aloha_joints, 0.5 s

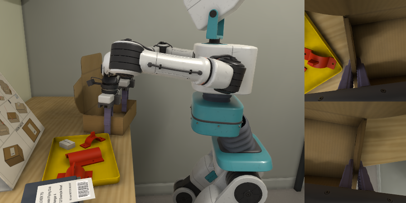R joints 97 35 -99 101 -90 87 -114, 472 -164 834, 6 -9 -99, -1 -100 9, 12. L joints 101 26 -108 96 -84 75 -112, 475 97 816, 5 0 -100, 0 -100 0, 9. Torso joints 269. Base. Camera 180 967 1201, 12 -95 -27, -99 -14 3
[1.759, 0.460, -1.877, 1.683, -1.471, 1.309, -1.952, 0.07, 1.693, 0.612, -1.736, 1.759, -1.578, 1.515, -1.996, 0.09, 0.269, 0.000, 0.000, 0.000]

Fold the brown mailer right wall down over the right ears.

[1.756, 0.458, -1.878, 1.689, -1.474, 1.300, -1.945, 0.05, 1.670, 0.683, -1.700, 1.784, -1.552, 1.452, -2.040, 0.00, 0.268, 0.000, 0.000, 0.000]
